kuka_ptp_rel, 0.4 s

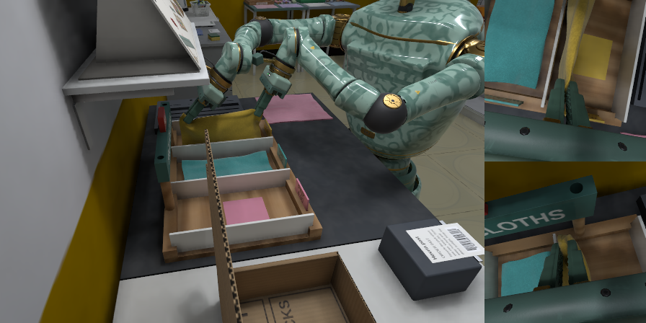R joints 110 19 -95 70 80 -90 104, 757 -158 144, 63 -23 -74, -34 -94 0, 9. L joints 91 -2 -66 89 91 -124 100, 568 -89 144, 44 -16 -88, -35 -94 -1, 5. Torso joints 190. Base. Camera 1014 583 522, -41 -71 -57, -86 51 -1

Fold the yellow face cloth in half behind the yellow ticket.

R: GRIP(5.0)
L: GRIP(0.0)
